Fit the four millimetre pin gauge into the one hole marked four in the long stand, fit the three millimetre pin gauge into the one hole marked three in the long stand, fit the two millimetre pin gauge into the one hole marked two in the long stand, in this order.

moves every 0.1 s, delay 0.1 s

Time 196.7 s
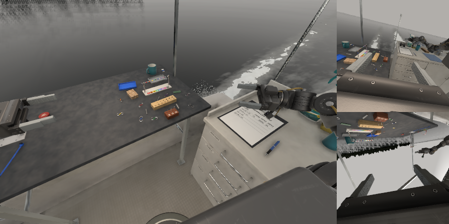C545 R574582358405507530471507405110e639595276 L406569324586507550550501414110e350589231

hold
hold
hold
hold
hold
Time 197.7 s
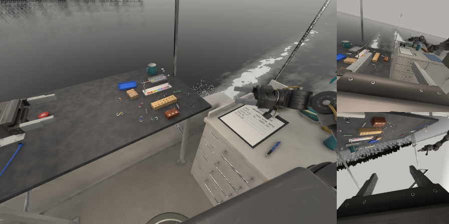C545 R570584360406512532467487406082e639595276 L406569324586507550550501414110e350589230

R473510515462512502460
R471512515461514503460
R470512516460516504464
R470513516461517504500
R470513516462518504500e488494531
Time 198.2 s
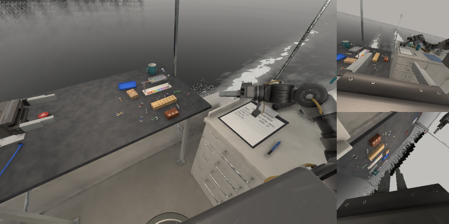C545 R556589368413531538452432444010e637593286 L406569324586507550550501414110e350589230

R471514516463520505500
R471514516464522505500
R471515516465524505500
R471515515465525506500
R471515515467526506500e473496536
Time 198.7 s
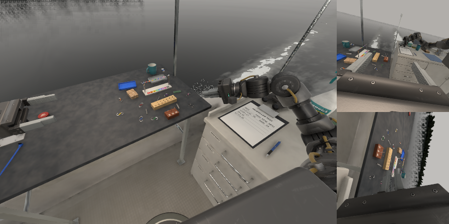C545 R541597376424549542451414514009e628591303 L406569324586507550550501414110e350589229

R471515515468527506500e475490535
R472515515470529507500e477483533
R473516514471530507500e477482531
R473517514472531507500e475480531
R474517514473532507500e471481531
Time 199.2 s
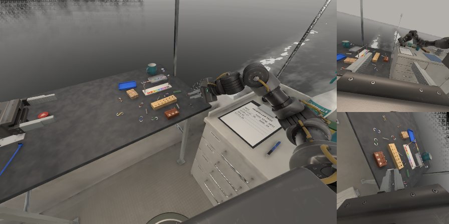C545 R527605383439565545484434574009e616586320 L406569324586507550550501414110e350589230

R474518514474533507500e469479530
R475519513475534507500e468478528
R477520512477536507500e466478526
R479520511479537507500e466480523
R482519509481537507500e464478521
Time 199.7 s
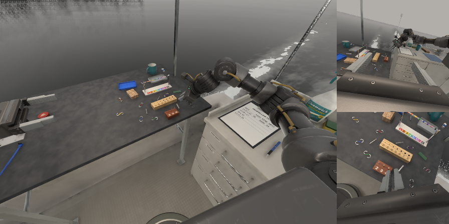C545 R514615390457578545540472587009e600575334 L406569324586507550550501414110e350589229

R485517508482537507500e467478518
R490515506486533506500e469482514
R492513504489528505500e476488510
R495510502493519503500e481492507
R497507501496511501500
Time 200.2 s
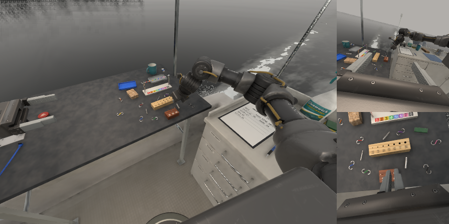C545 R508623394473586544584498555009e584566343 L406569324586507550550501414110e350589229

R499504501
hold
R500500500500500501500
R500500499
R500500499500500500500
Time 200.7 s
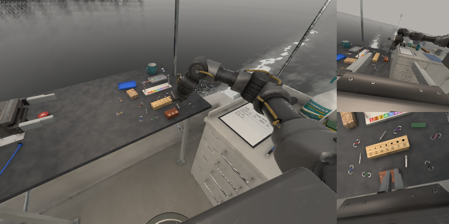C545 R507624394475587543587500549009e581565344 L406569324586507550550501414110e350589230

hold
hold
R500506501
R500512502
R501516502
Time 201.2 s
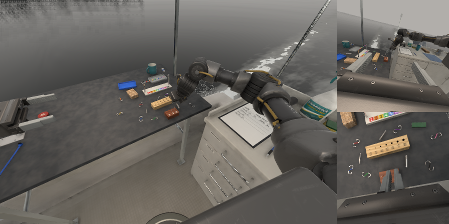C545 R507625394475587543587500549009e581566344 L406569324586507550550501414110e350589230

R500516501
R501517500
R500515500
R501515500
R500514500
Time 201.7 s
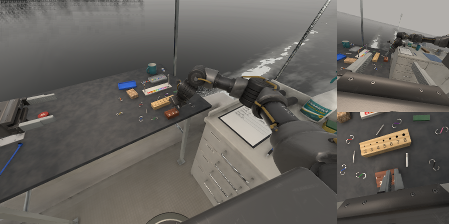C545 R507633395475587543587500549009e581570343 L406569324586507550550501414110e350589230

R500513500
R500510500
R500505500
hold
hold
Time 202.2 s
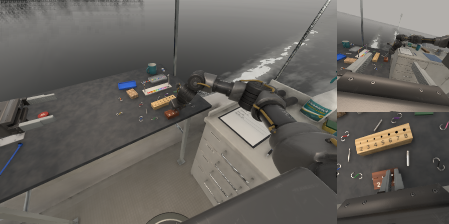C545 R507638395475587543587500549009e581574342 L406569324586507550550501414110e350589230

R500500499500500500497
hold
R500500500
R500500500500500500497
hold
hold
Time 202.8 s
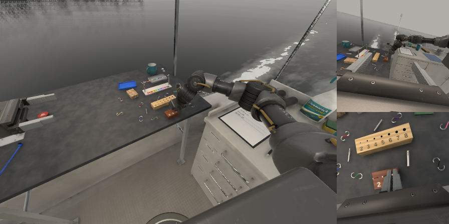C545 R507638395475587543587500549003e581574342 L406569324586507550550501414110e350589230

R500500500500500500506
hold
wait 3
R500495500
R500490500
R500484500
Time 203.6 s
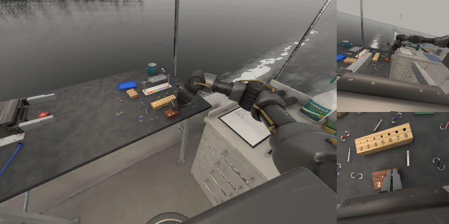C545 R507638395475587543587500550003e581574342 L406569324586507550550501414110e350589230

R499481501
R492479507
R483481515500499500500
R473486525500497500500
R466492532500496500500e459488508
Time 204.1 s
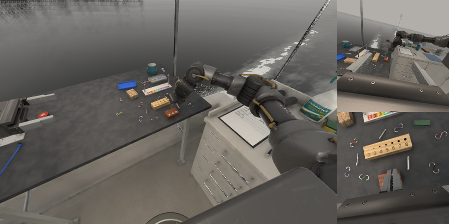C545 R504629398475587543587500550003e577569344 L406569324586507550550501414110e350589230

R463497534500496500500e451488507
R465501533501496500500
R471507527501497500500
R479510521
R488512512
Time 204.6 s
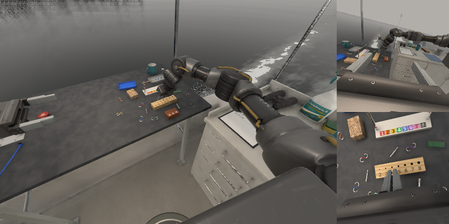C545 R488628413472587541583500556003e555564347 L406569324586507550550501414110e350589229

R495512505
R500508501
hold
hold
hold
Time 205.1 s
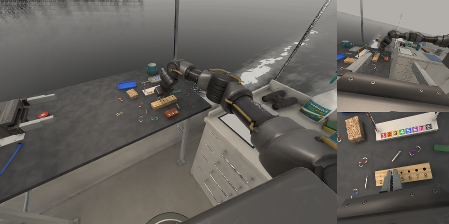C545 R484633416472587541583500556003e548566346 L406569324586507550550501414110e350589229

R499501500
R499503501
hold
R500503500
R500503500
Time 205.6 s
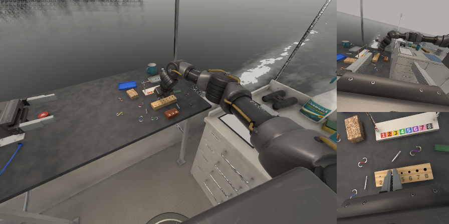C545 R484634417472587541583500556003e547566346 L406569324586507550550501414110e350589229

R500504500
R500504500
hold
hold
hold
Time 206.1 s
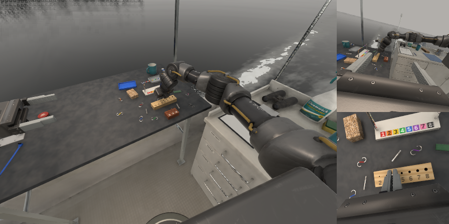C545 R484635416472587541583500556003e547567346 L406569324586507550550501414110e350589229

hold
hold
R500504500
R500507500
R500508500
R500507500
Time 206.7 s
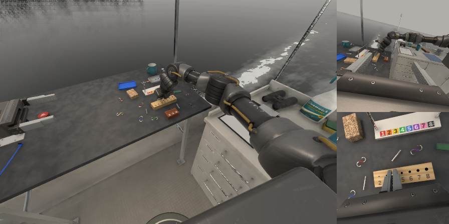C545 R484636417472587541583500556003e547568346 L406569324586507550550501414110e350589229

R500506500
R500504500500499500510
R500501500500499500507
hold
hold
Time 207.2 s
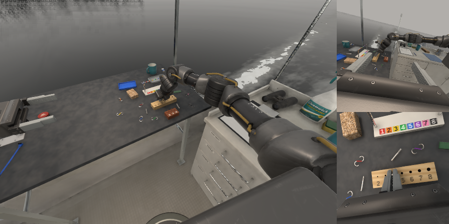C545 R484639417472587541583500557009e546569345 L406569324586507550550501414110e350589230

hold
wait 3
R500497500
R500494500
R501489500
R501486499
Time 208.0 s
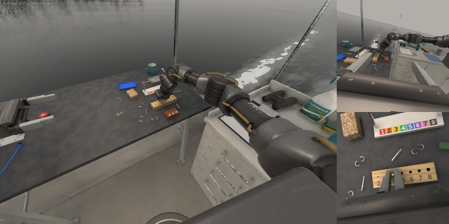C545 R484638417472587541582500557010e547569345 L406569324586507550550501414110e350589229

R501482500
R501481498
R506481492500501500500
R512484483
R521488473500501500500e542499501
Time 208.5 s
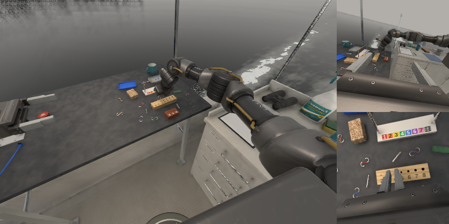C545 R485629415472587541583500556010e550565346 L406569324586507550550501414110e350589229

R526493465500502500500e546502499
R528497462
R526501465499502500500
R521503471
R517506476499501500500
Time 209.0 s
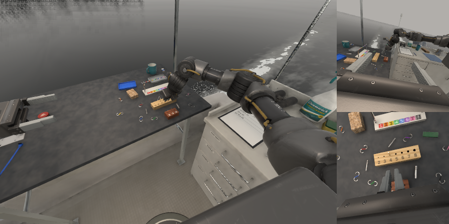C545 R496625400473586543584500554010e570566346 L406569324586507550550501414110e350589230

R512507483
R508507489
R503504495
hold
hold
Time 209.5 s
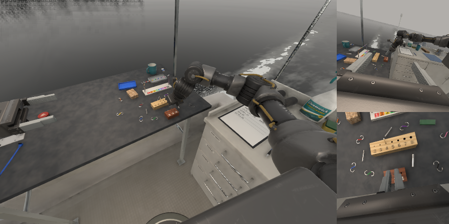C545 R502628392473587543585500553010e578569344 L406569324586507550550501414110e350589230

hold
hold
R501505500
R500510500
R500514500
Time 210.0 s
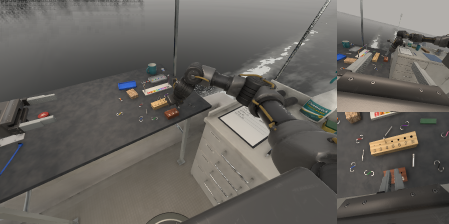C545 R502629392473587542585500553010e578569344 L406569324586507550550501414110e350589230

R500515500
R500515500
R501514500
R500511500
R500509500
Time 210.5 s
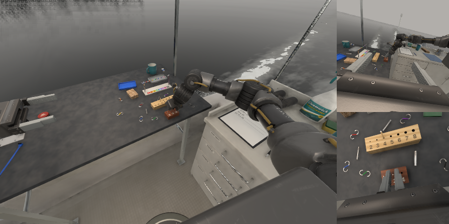C545 R502637392474587542585500553010e578574343 L406569324586507550550501414110e350589229

hold
R500502500
hold
R501500500500500500497
hold
R500500499
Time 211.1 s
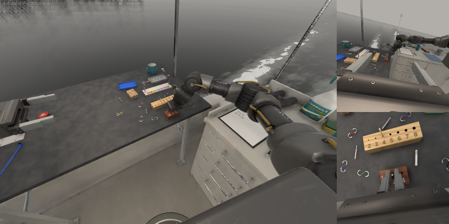C545 R502639392473587542585500553007e578575342 L406569324586507550550501414110e350589230

R500500499500500500497
hold
R500500500
hold
hold
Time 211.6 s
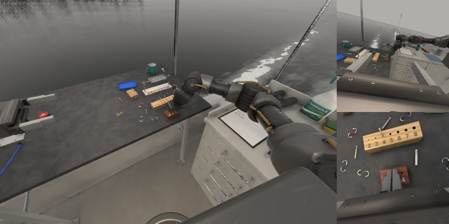C545 R502639392473587542585500553002e578575342 L406569324586507550550501414110e350589230

R500496500500500500506
R500491500
R500484500
R498480501e498485504
R492478507
R483480515500499500500
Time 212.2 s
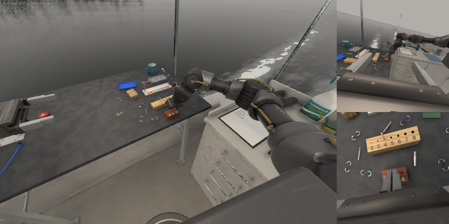C545 R502633392473587542585500553002e578572343 L406569324586507550550501414110e350589229

R473486525500497500500
R465492532500496500500
R463499534500496500500
R465503532501497500500
R472507526501498500500
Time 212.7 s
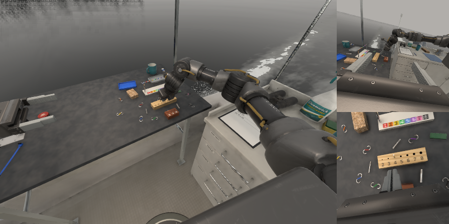C545 R488627404471587540582501557002e561566346 L406569324586507550550501414110e350589229

R479509520501498500500
R488511512
R495512506
R499508501
hold
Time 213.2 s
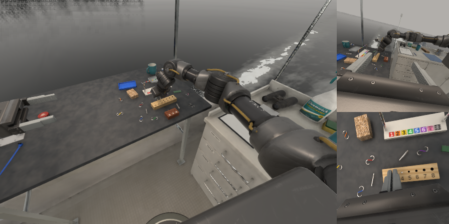C545 R479632413470587540581500559002e546566346 L406569324586507550550501414110e350589229

hold
hold
R500501501
hold
R500501501
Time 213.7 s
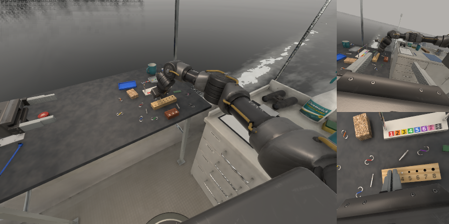C545 R479633413470587540581500559002e546567346 L406569324586507550550501414110e350589230

hold
R500502500
R500503500
R500504500
R500504500
hold
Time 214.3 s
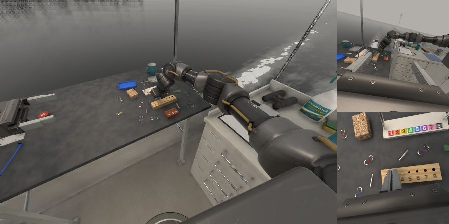C545 R479634414470587540581500559002e545568345 L406569324586507550550501414110e350589230

hold
hold
R500503500
R500506500
R500509500
